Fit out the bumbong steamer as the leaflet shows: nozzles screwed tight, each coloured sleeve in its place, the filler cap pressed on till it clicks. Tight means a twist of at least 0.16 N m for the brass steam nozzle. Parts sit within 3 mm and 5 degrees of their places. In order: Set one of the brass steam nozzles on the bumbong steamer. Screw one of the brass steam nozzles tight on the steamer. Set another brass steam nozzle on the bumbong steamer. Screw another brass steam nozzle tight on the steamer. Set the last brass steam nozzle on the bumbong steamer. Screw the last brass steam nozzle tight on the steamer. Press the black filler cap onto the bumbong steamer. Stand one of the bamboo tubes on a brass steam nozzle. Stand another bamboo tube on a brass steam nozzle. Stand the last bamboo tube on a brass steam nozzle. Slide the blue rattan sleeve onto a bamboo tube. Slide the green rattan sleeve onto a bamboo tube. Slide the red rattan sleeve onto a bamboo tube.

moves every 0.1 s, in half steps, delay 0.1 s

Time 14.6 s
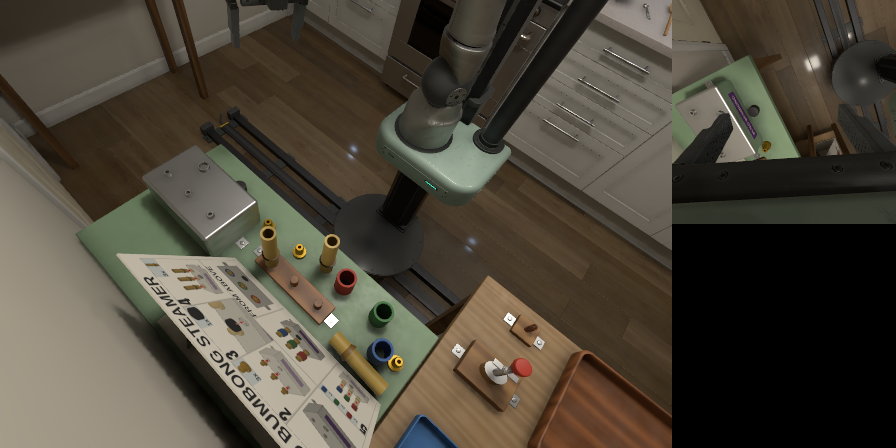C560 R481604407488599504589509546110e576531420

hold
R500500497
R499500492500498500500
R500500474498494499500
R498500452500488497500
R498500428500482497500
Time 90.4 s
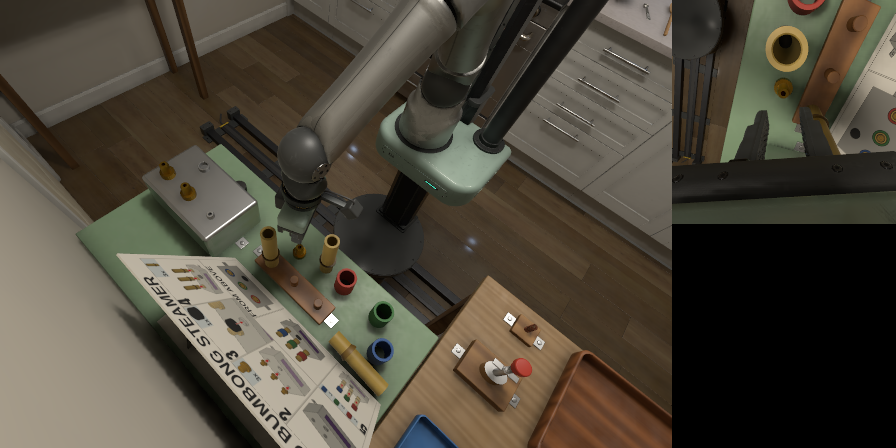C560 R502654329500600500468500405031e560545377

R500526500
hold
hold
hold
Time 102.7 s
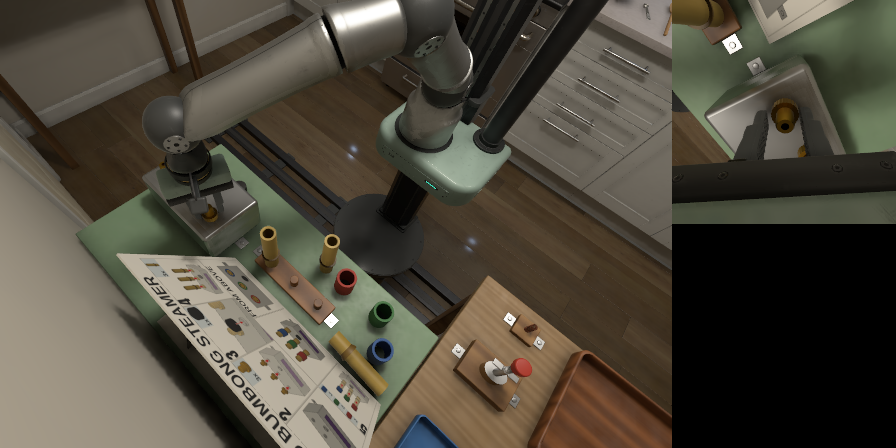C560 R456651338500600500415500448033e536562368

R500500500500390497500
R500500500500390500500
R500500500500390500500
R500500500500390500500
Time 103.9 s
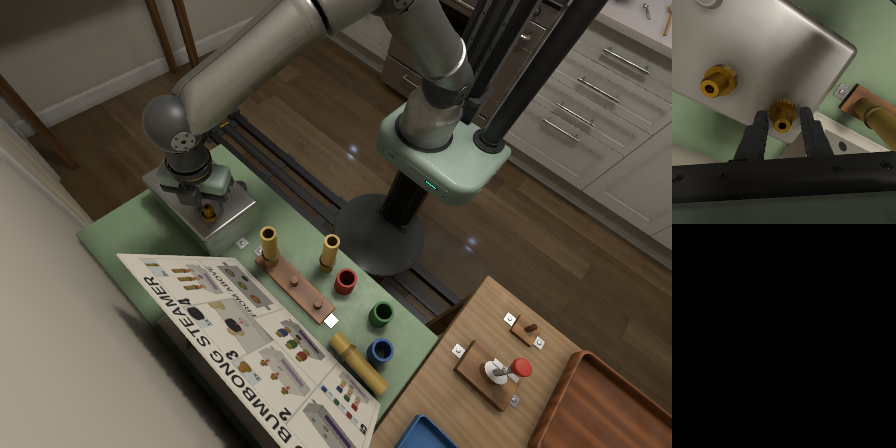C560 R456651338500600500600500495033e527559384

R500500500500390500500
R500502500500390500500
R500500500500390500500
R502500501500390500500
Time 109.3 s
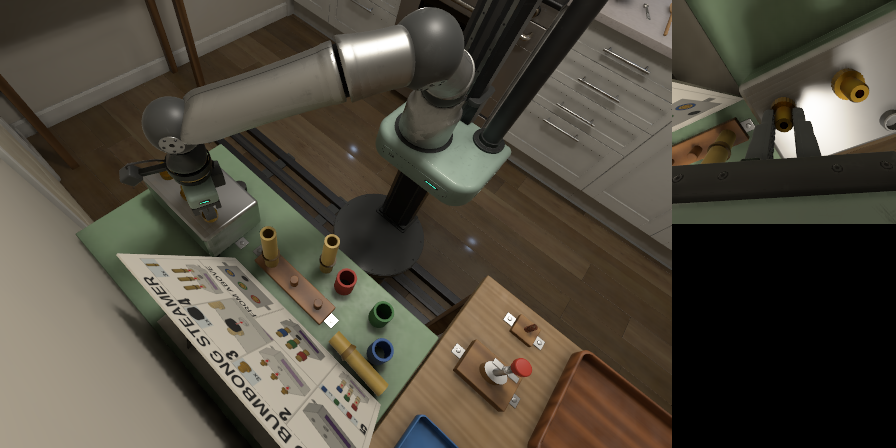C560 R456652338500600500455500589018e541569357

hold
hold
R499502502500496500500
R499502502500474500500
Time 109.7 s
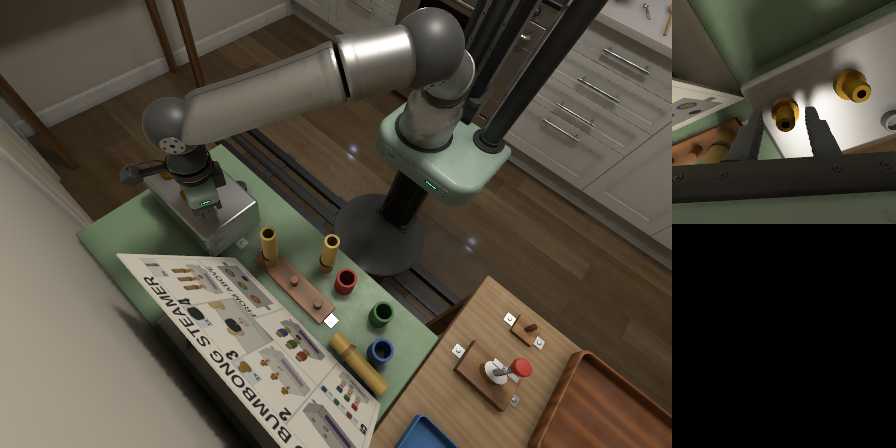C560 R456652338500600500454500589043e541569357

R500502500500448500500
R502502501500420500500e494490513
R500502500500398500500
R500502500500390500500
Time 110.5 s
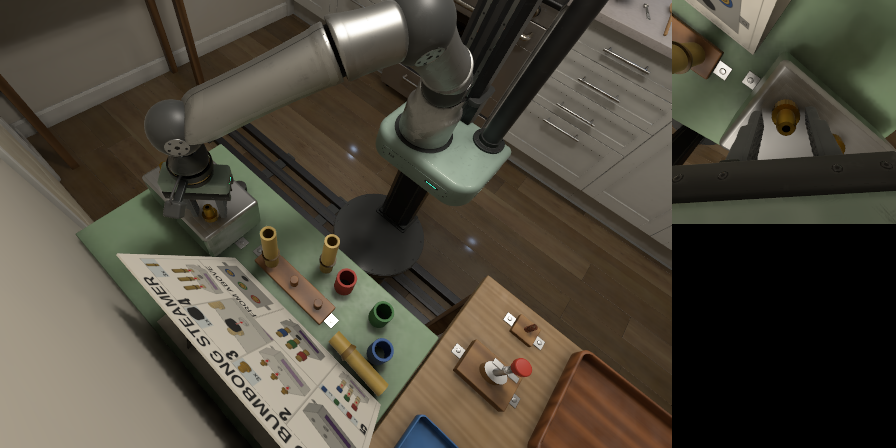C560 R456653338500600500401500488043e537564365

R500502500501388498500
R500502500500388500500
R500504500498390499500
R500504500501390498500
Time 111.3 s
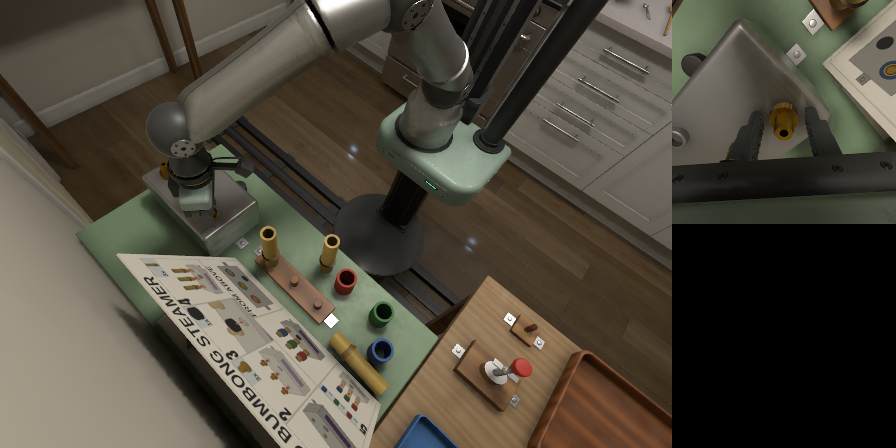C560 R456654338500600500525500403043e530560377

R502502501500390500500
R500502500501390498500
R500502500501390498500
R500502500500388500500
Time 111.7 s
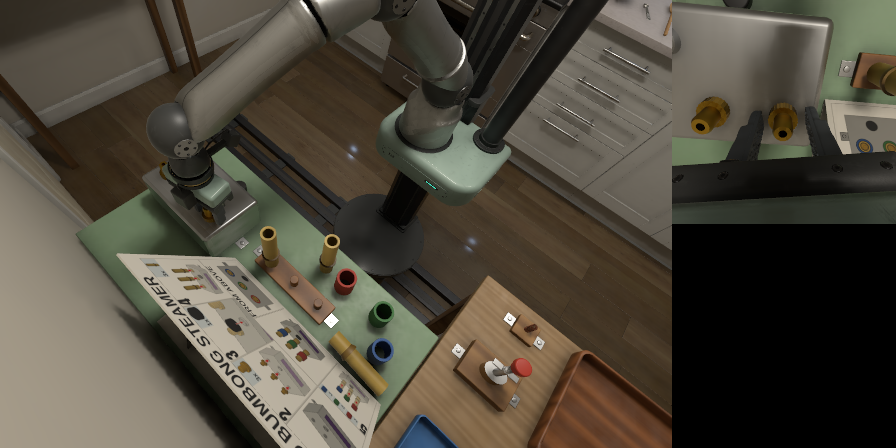C560 R456655338500600500593500464043e526560384

R500500500500390500500
R500500500500390500500
R500502500500388500500
R500500500500390500500e487502518
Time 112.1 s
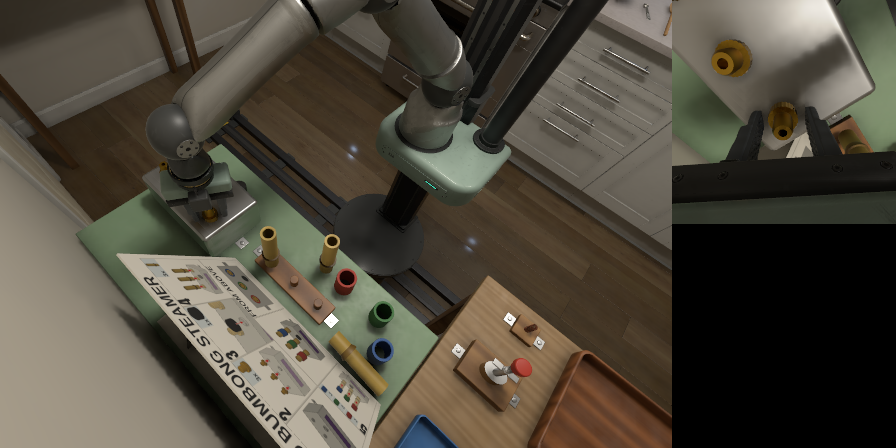C560 R456655338500600500593500537043e523560388

R500500500500390500500
R501500498500390500500
R499500502500390500500
R500500500500388500500
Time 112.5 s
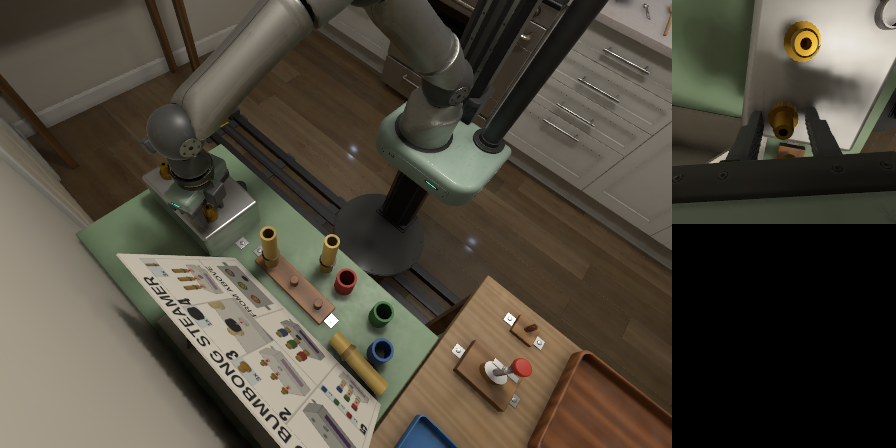C560 R456655338500600500534500594043e520561392

R500500500500392500500
R500500500500408500500
R500500500500428500500
R500500500500454500500
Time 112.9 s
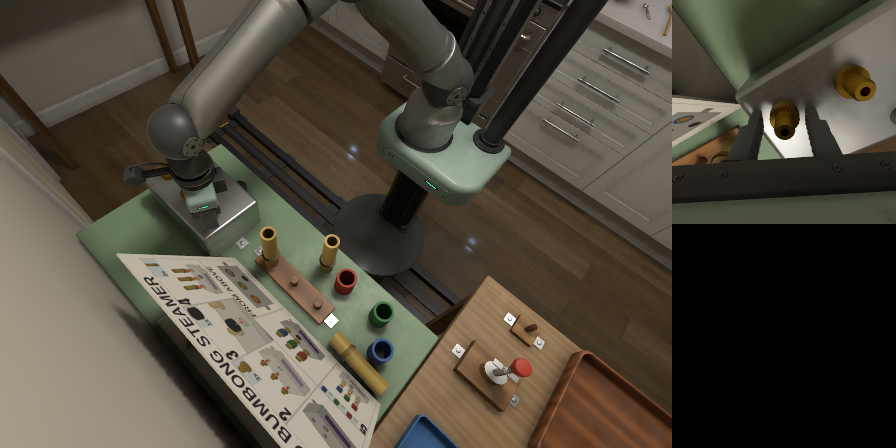C560 R456655338499600500457500590043e516563398

R500500500500476500478
Re494506508
R500500500500498497500
hold
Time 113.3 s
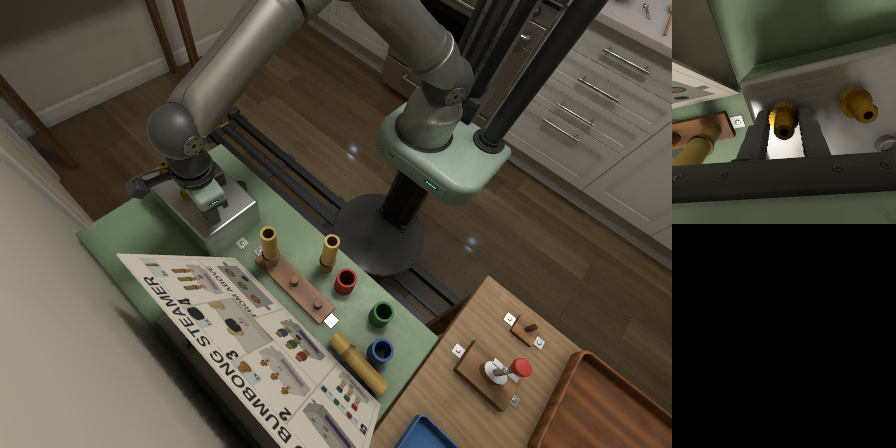C560 R456655338499600500437500578029e515564400

R501500498500500500500
hold
hold
R501502498500528500500
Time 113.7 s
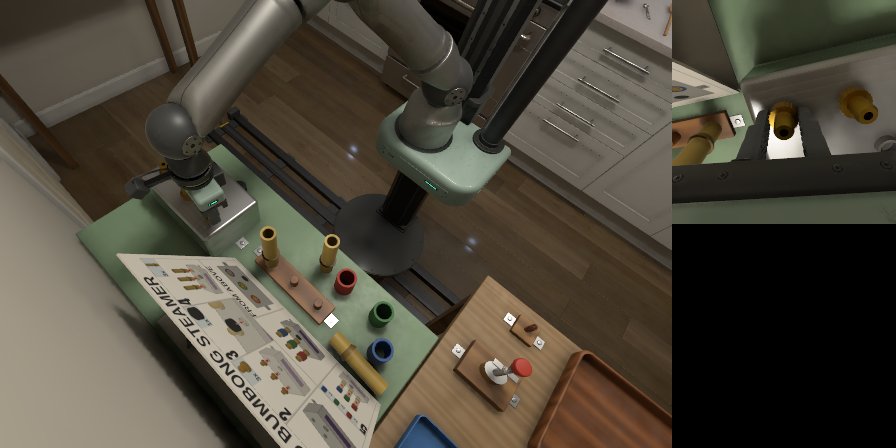C560 R456655338500600500437500578029e514564400

R501502498500558500500
R501502498500584500500
R501502498500602500500
R500502500500612500500
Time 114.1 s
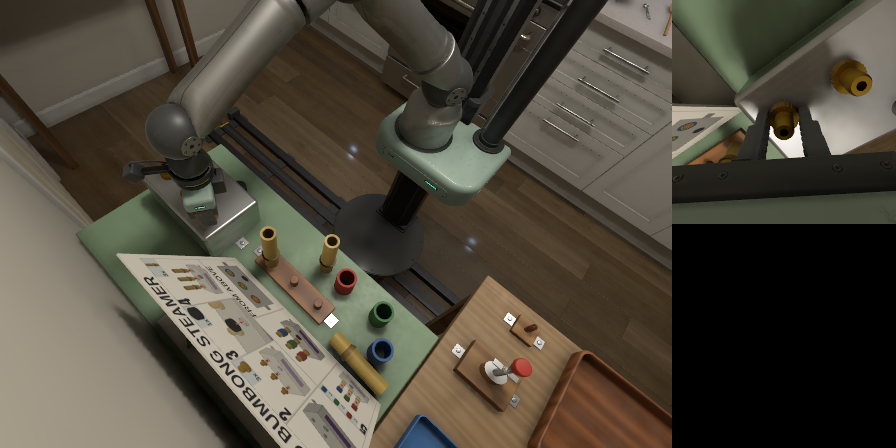C560 R456655338500600500492500600029e517562396

R500502500500614500500
R500502500500614500500
R502502501500614500500
R502502501500614500500
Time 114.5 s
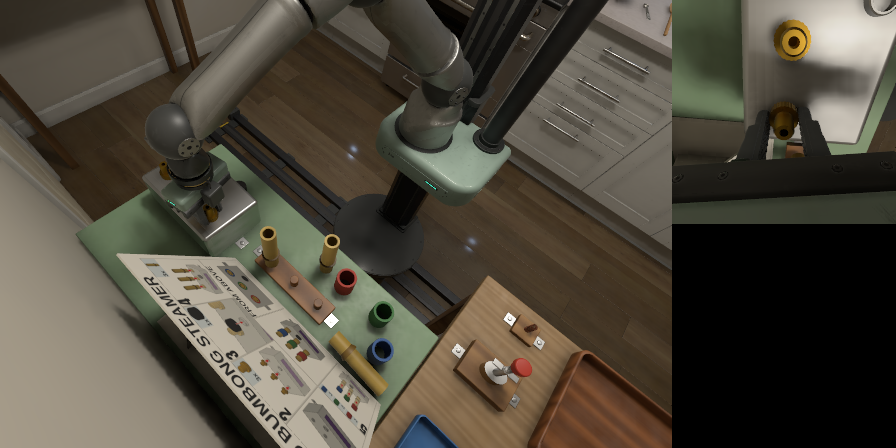C560 R456655338500600500563500578029e520561392

R502502501500614500500
R502502501500614500500
R502502501500614500500
R502502501501614498500
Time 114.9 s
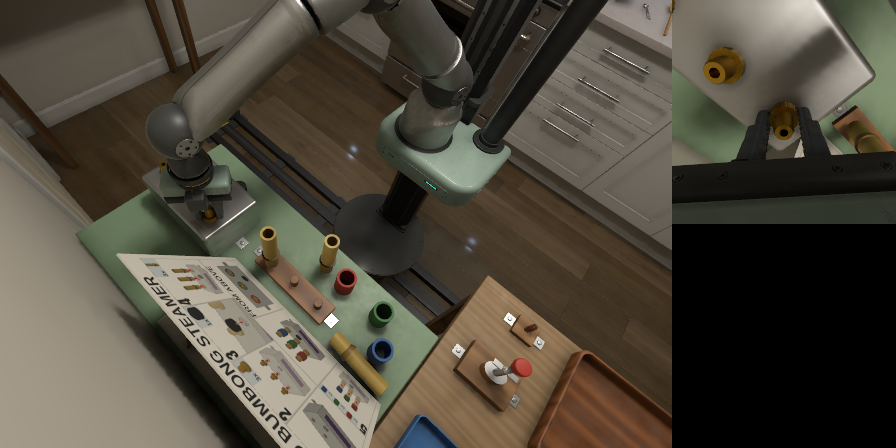C560 R456655338500600499600500502029e524560387

R503502503501614498500
R503502503501614498500
R503502503501612498500
R504502501501612498500
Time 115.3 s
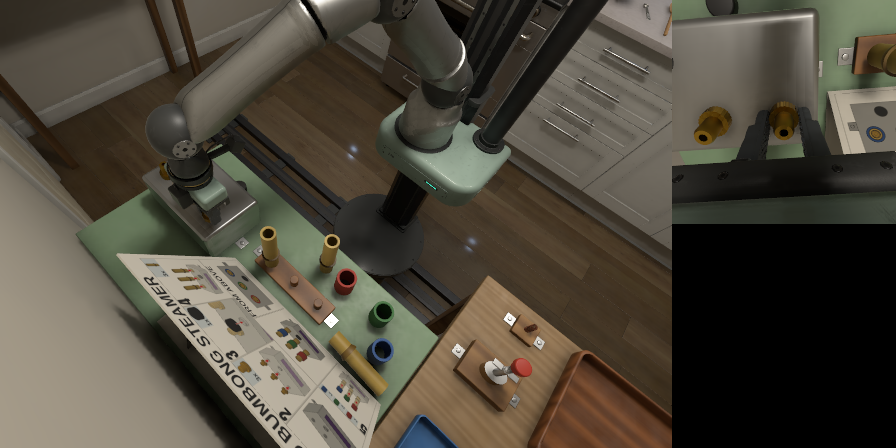C560 R456655338500600500566500425029e527560381

R504502501501614498500
R504502501500616500500
R504502501500614500500
R504502501500614497500
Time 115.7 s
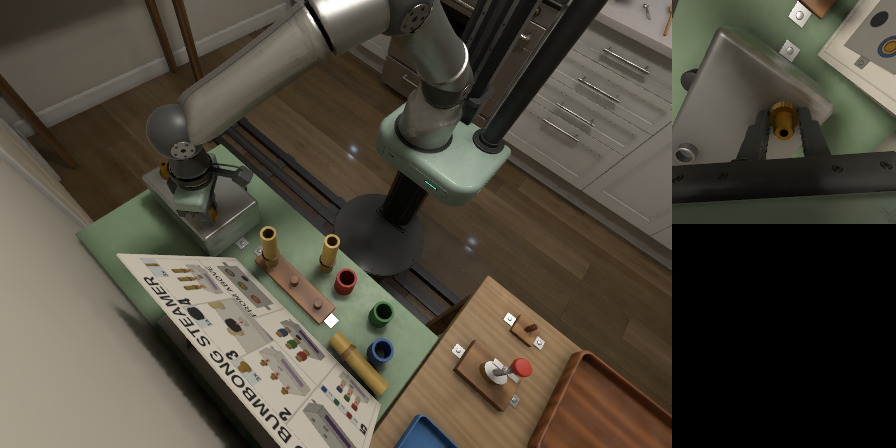C560 R456655338499600500484500401029e531561375

R503502500500614497500
R503502500500614500500
R503502500500614500500
R503502500500614500500
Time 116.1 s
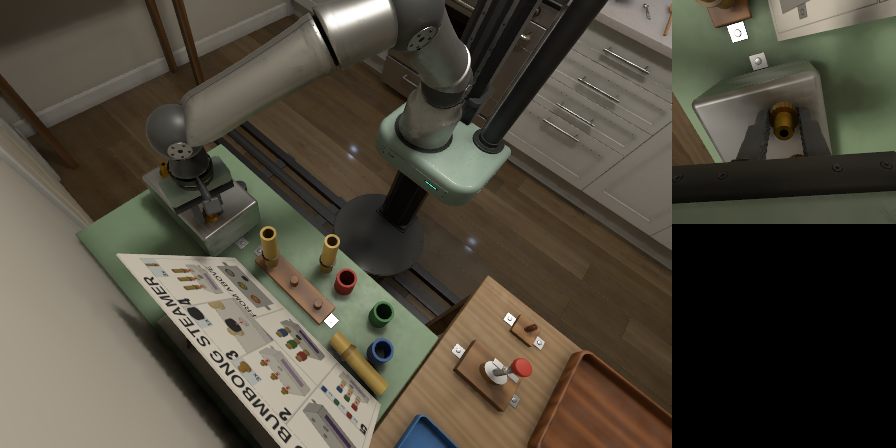C560 R456655338500600500409500458029e535563368

R503502500500614500500
R503502500500614500500
R503502500500610500500
R503502500500600500500
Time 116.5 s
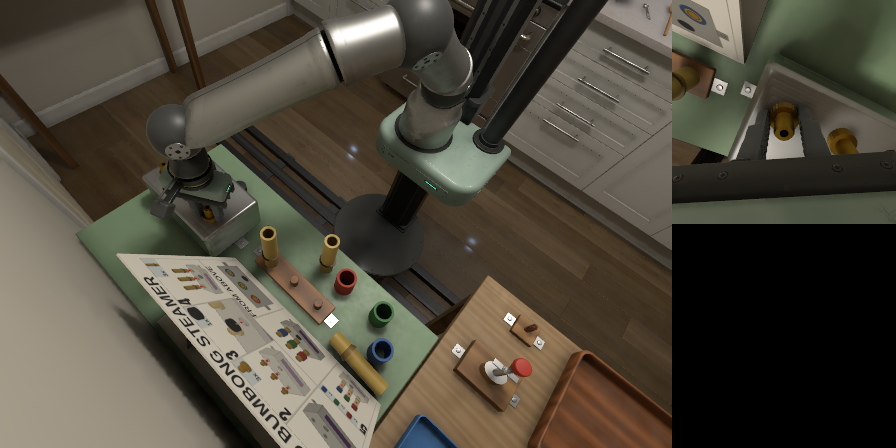C560 R456655338500600500405500532029e537565364

R503502500500584500500e512516473
R503502500500564500500
R503502500500548500500
R503502500500526500500
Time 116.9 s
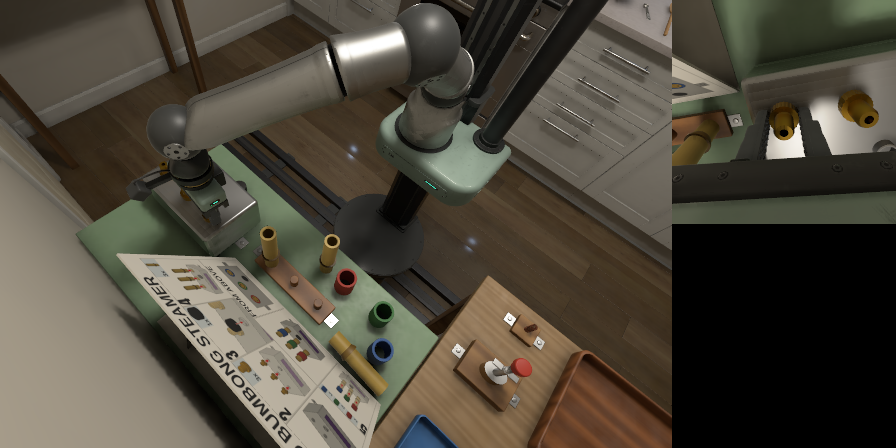C560 R456655338499600500440500580030e540568358

R501502498
R501502498500502497500
hold
R501502498500500500500
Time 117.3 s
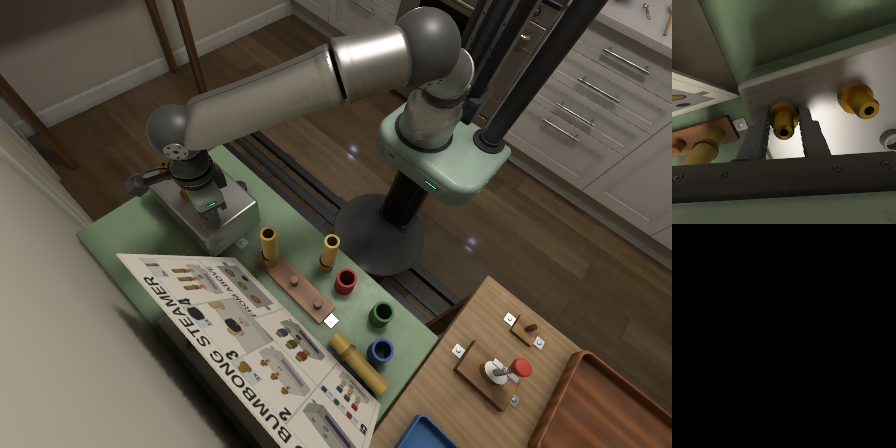C560 R456655338500600500443500582030e540569358

hold
hold
R501502498500500500512
hold
hold
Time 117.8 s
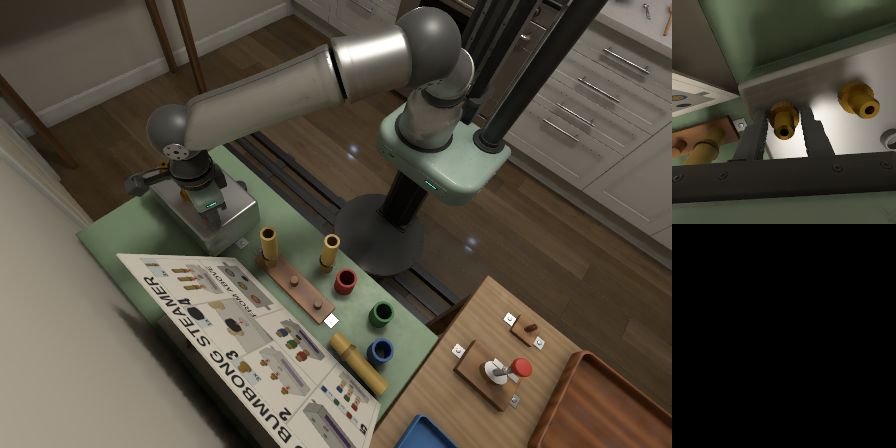C560 R456655338500600500443500582041e540569358

hold
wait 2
R499490502
R500478500
R500462500
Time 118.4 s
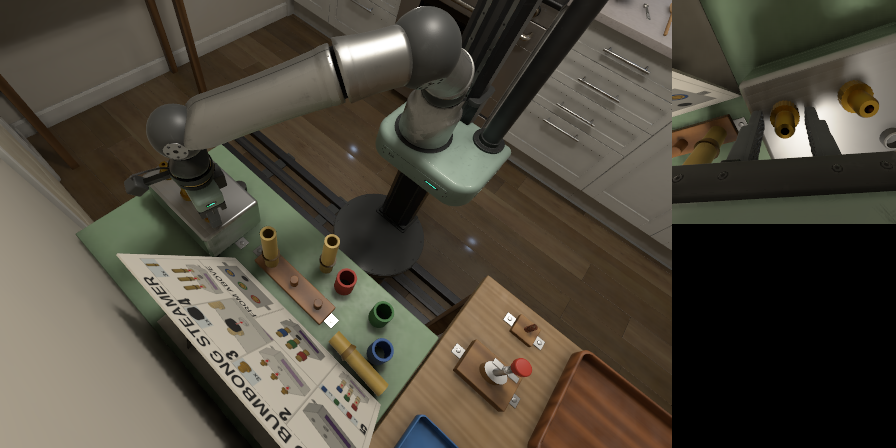C560 R456654338500600500443500582041e540569358

R500456500500498500500
R502468504501488498500
R505488509503476497500
R507496519505454494500
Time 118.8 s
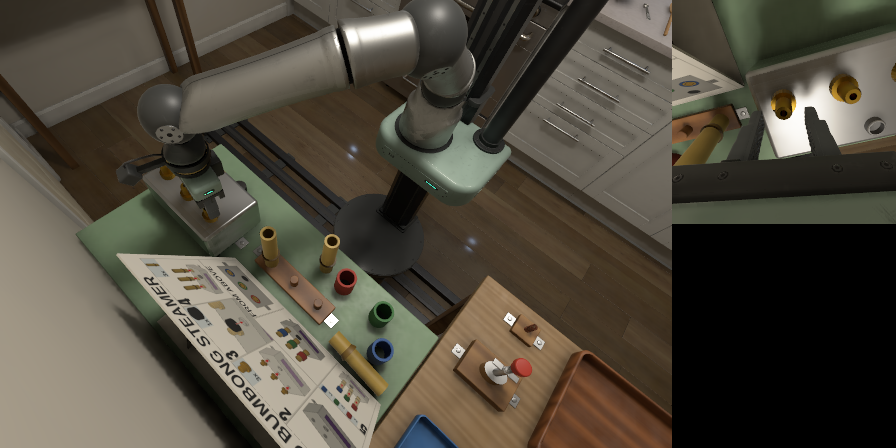C560 R456647339500600501438500579041e541566360

R511498530506434492500
R512500536509422492500
R512500539512414495512
R511500540513412497500
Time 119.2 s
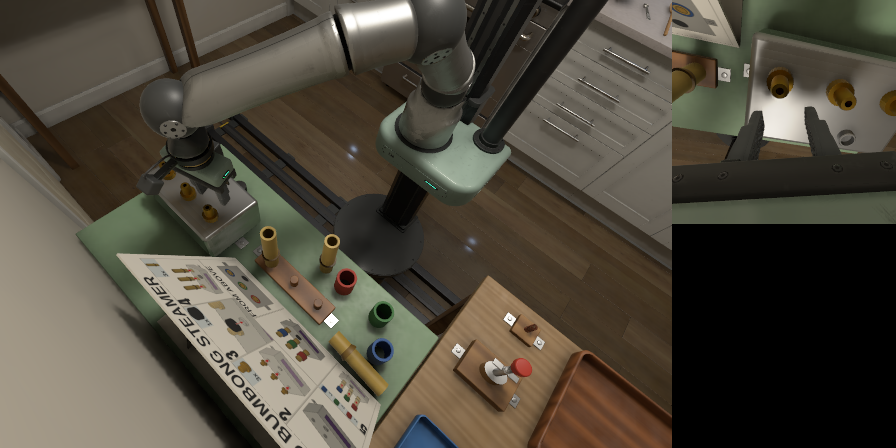C560 R459646346503600508407500537041e541563364

R511500540514412499500
R509500539514412502500
R508498538513412503500
R506498536512412505500
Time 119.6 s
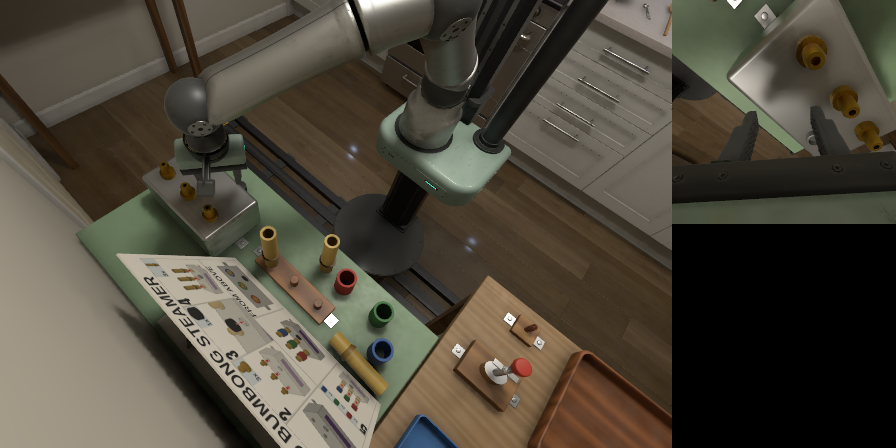C560 R461646354494598518404499470053e544557368

R506498534512412507500
R507498532511412509500
R507498532508412509500
R507500532507412511500
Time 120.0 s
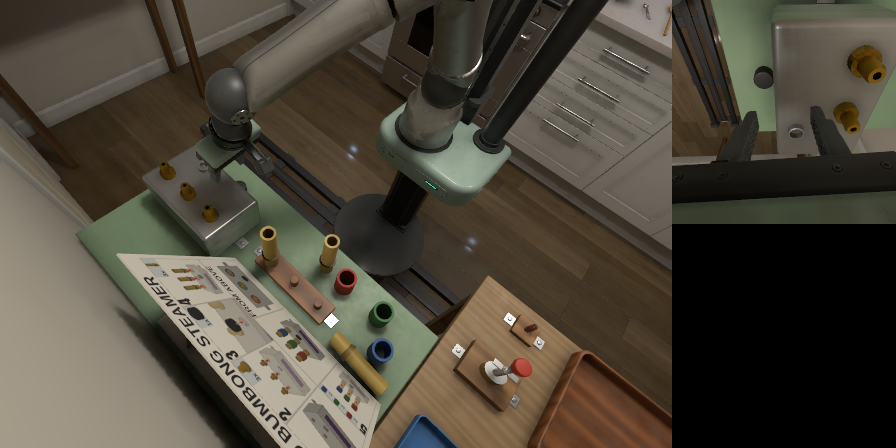C560 R462646362476596515444500417053e551548378

R508500530505412512500
R508500528503412513500
R508504528500416513500
R509518523497428510500
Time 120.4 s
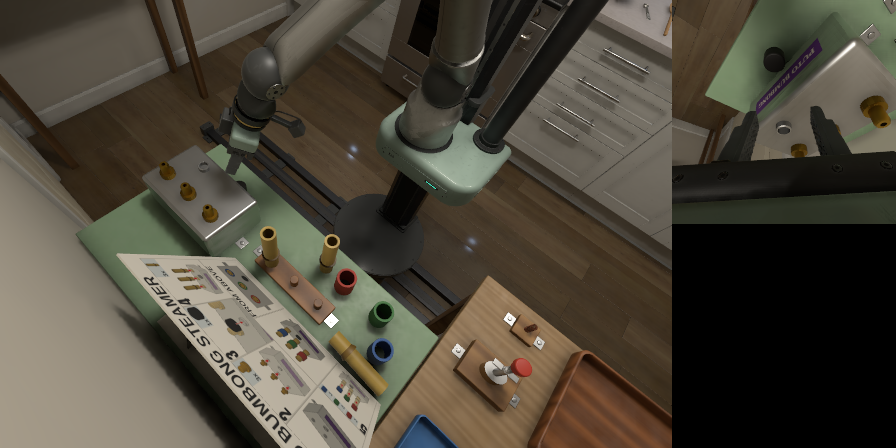C560 R464646368462593497509500400053e555539393

R509528518496440507500
R507534514498448506500
R510542513496450507500e462506546
R508554515496452507500e449514552
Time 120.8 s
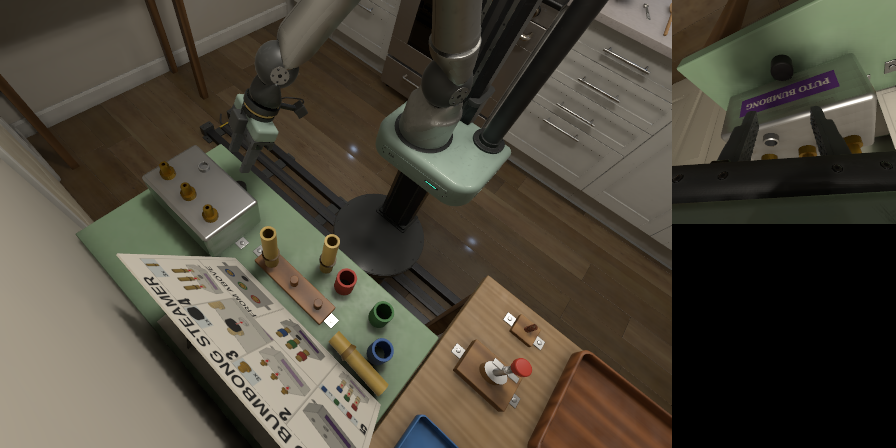C560 R466653372462590477551500414053e551537407

R507558514498456506500e439522561
R504542511497470503500e454520553
R502522504496484502500
R503508500499492502500
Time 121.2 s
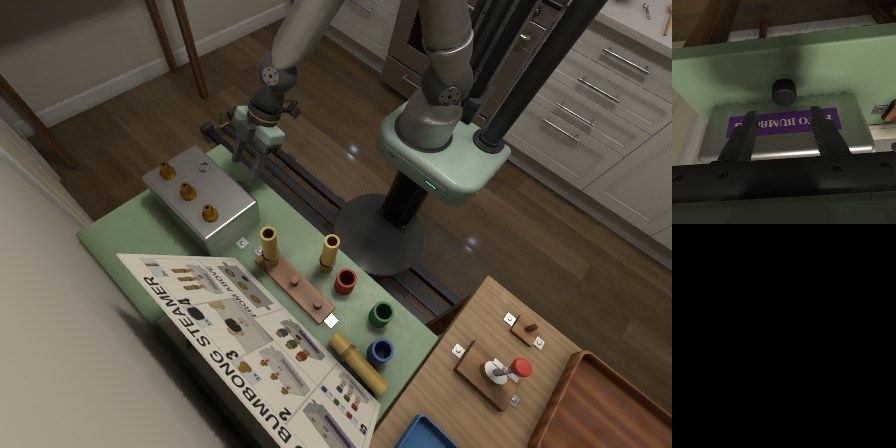C560 R468663374467588465573500431053e539542420

hold
hold
hold
R497506497
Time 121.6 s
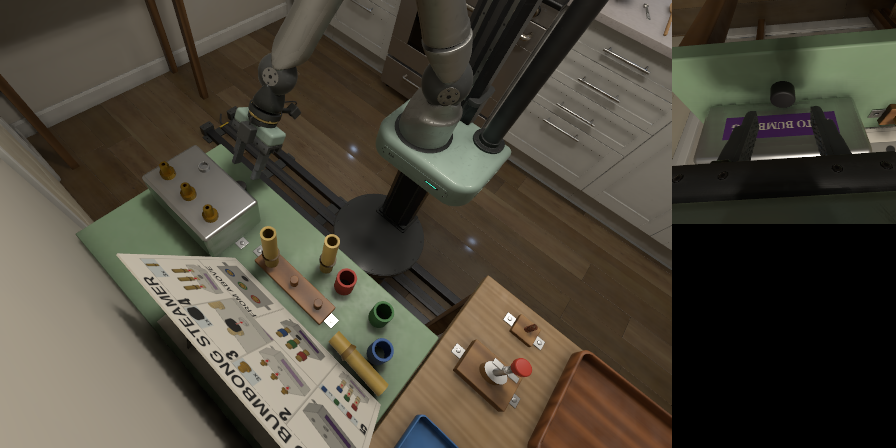C560 R468663375467588465574501432053e538542421

R492514494
R486528488498502499500
R484540484
R483546483
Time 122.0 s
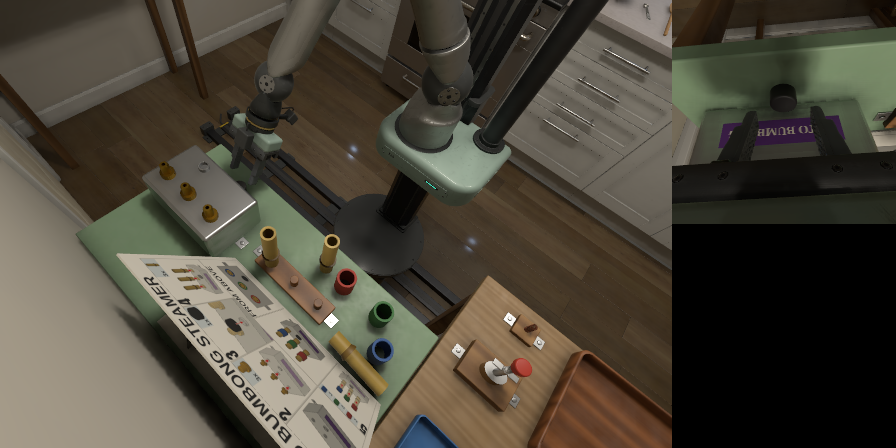C560 R466668373467588465573500432053e534544421

R483544483
R487532487
R495518491
R498506496
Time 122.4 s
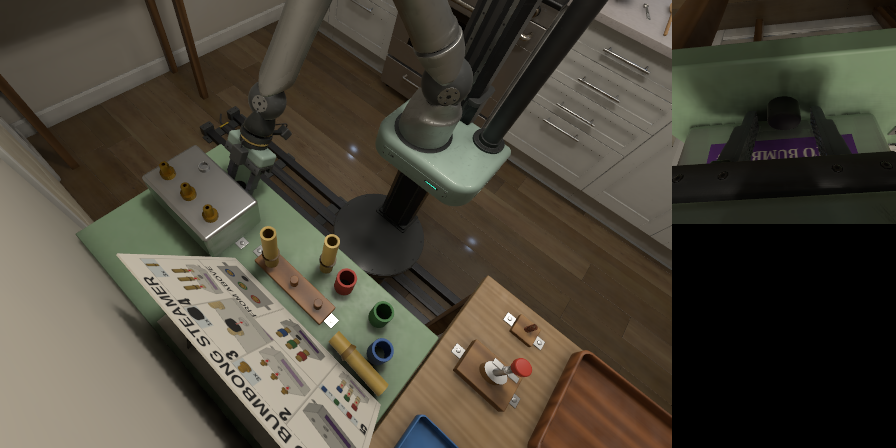C560 R463677369467588465573500432053e524551421

R498502499
hold
R500500500500500500460
R500500500500500500460
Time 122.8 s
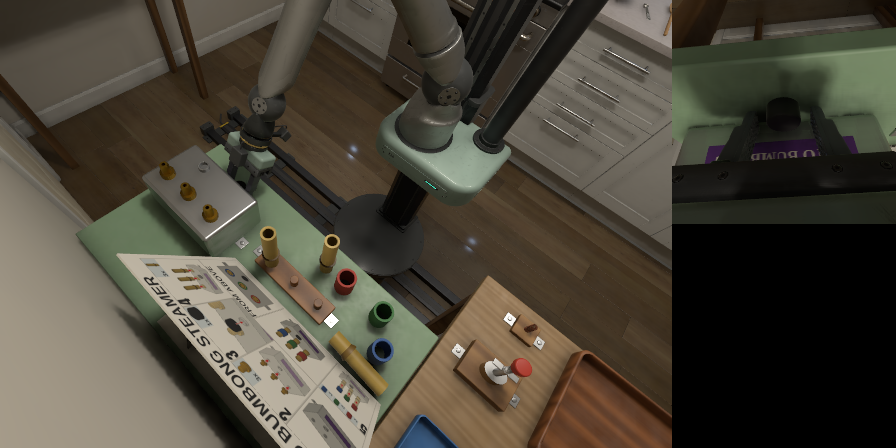C560 R462677369467588465573500432051e524552421

R500500500500500500464
hold
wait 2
R500492500
R500480500
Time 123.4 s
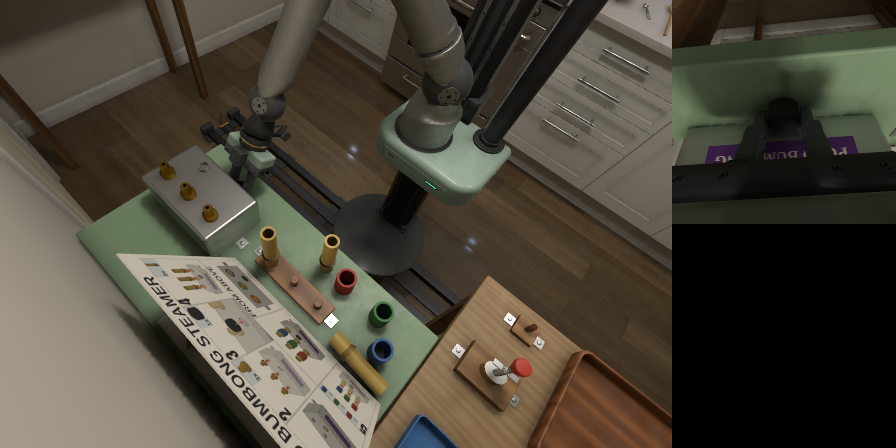C560 R462677369467588465573500432032e524552421

R500454500
R500428500
R500410500
R500404500
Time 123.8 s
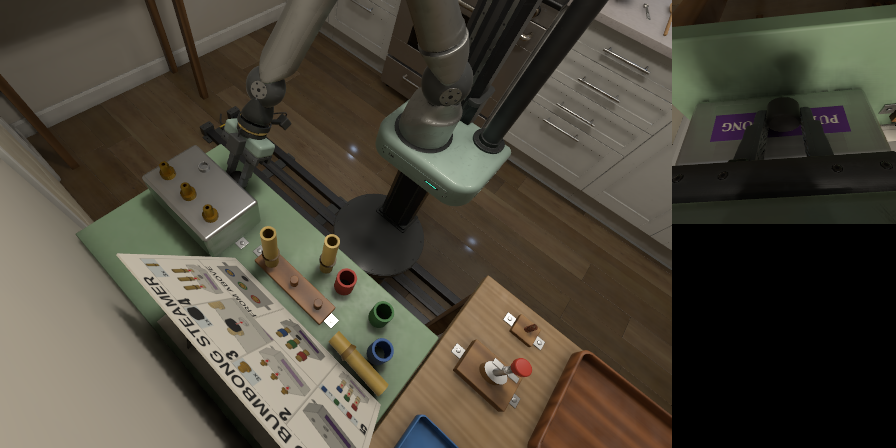C560 R462665369467588465573500432032e532546417

R500410500
R496424499501502498500
R478450498500512500500
R461476496500524500500
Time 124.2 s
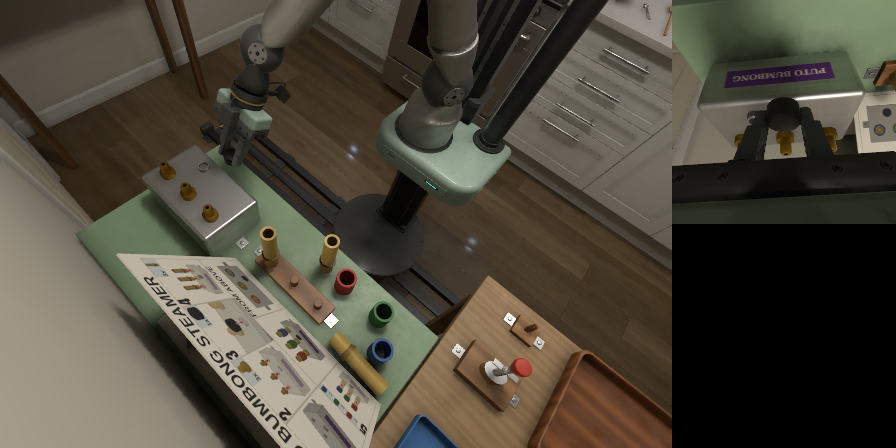C560 R461646369467588466572500430032e547538413

R441492495500536500500
R430498494500542500500
R446500497502534501500
R470500499500520503500
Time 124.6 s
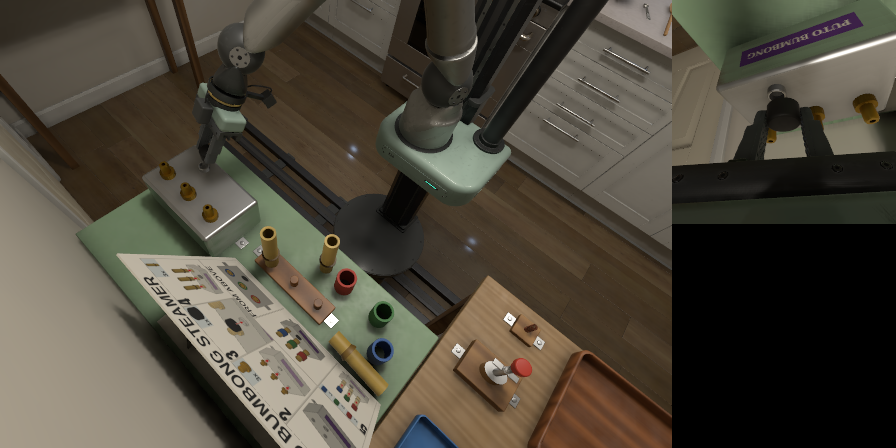C560 R448644368459588477549500413032e543541403

R487498500
R494500501500502500500
hold
hold
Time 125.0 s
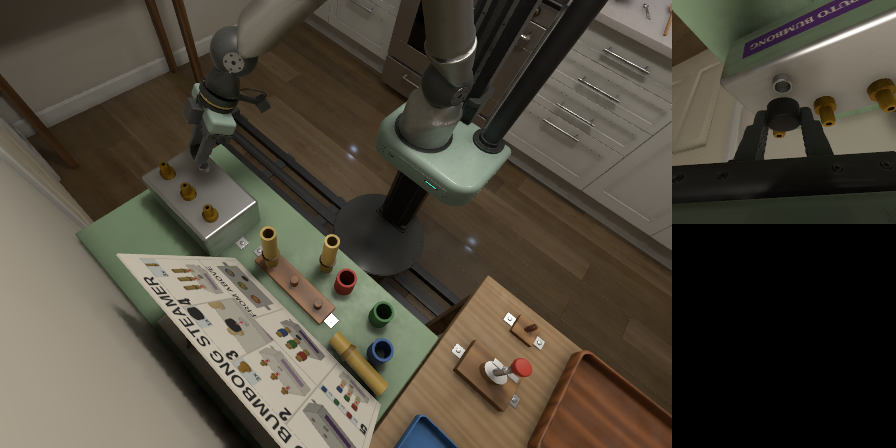C560 R446644368457588478545500411032e543542402

R500504500
R500508500
R500518500
R500526500
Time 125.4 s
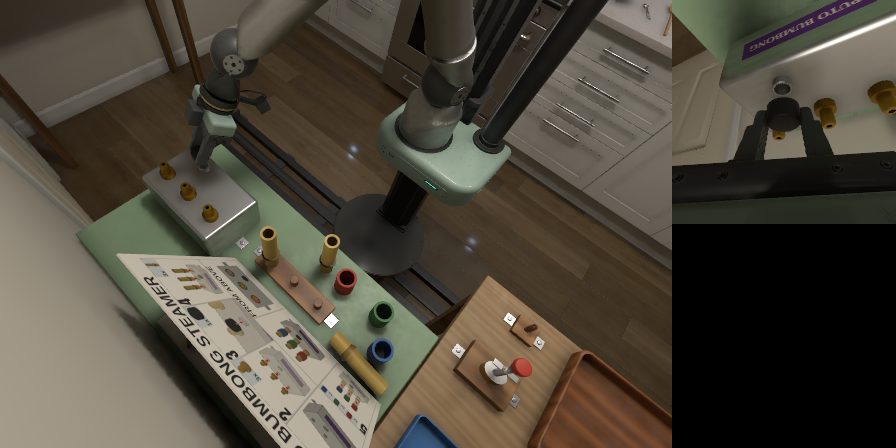C560 R446646368457588478546500411032e542542402

R500532500
R500534500
R500534500
R500530500
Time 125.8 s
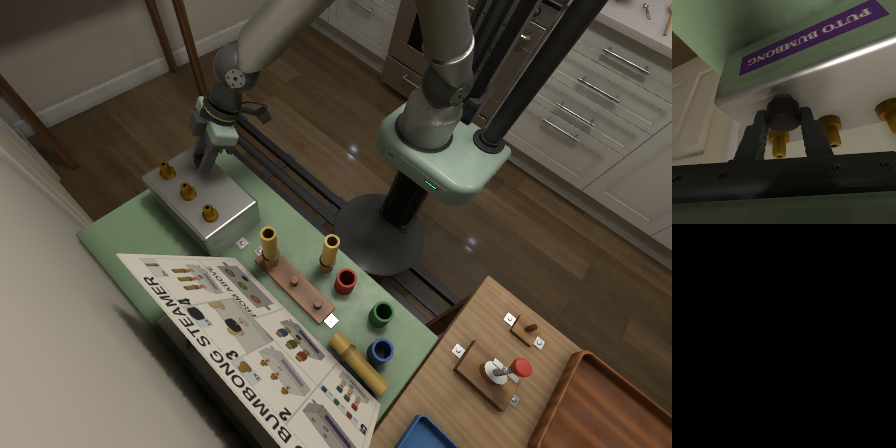C560 R446653368457588478546500411033e539544401

R502520501
R503516500
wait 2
R503512500
R503506500
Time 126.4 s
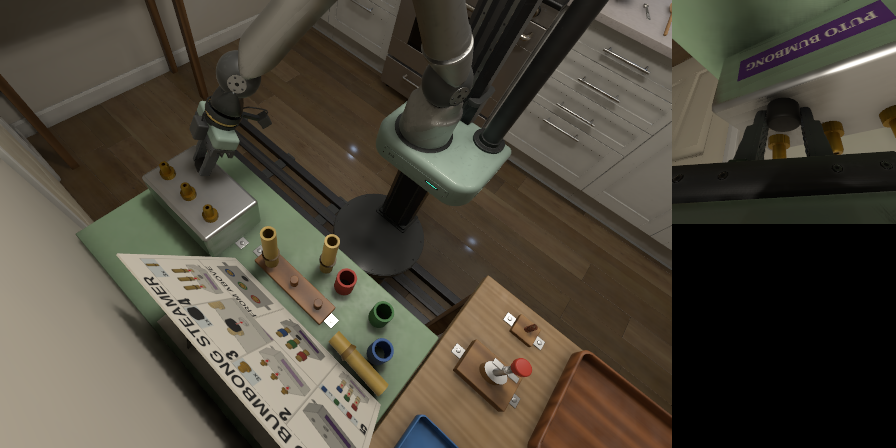C560 R446654368456587478545500411032e537545402

R503502500
R503498500
hold
R503496500
hold
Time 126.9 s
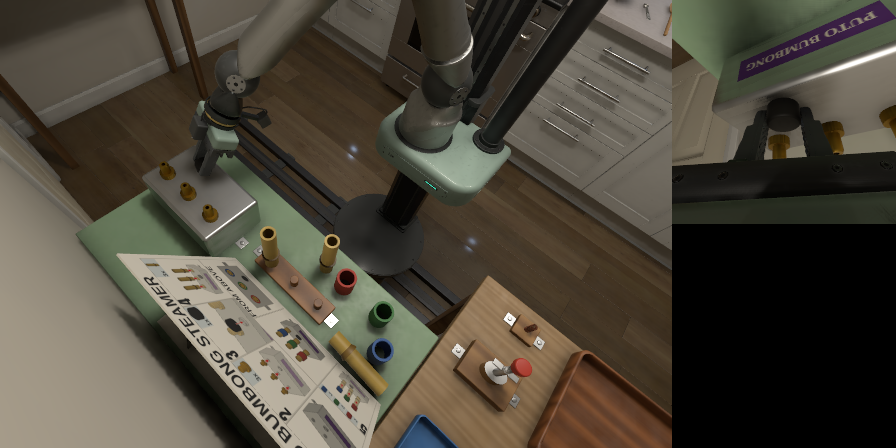C560 R446654368457588478545500411032e537545401

hold
R500500500500500500500
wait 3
R500500500500500500513
hold
hold
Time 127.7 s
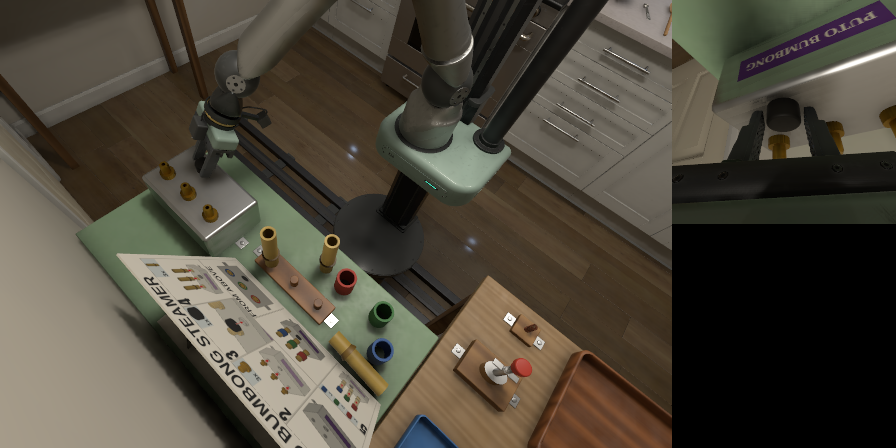C560 R446654368457588478545500411045e537545401

hold
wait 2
R506490502
R512480505
R513472506
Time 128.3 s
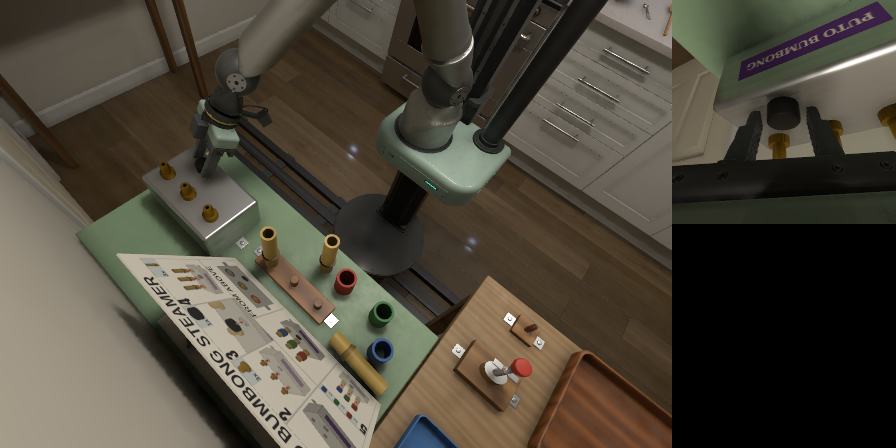C560 R447652368457588478545500411045e539544402

R515468504
R522462492500498500500
R529456477500494500500
R546460460500492500500
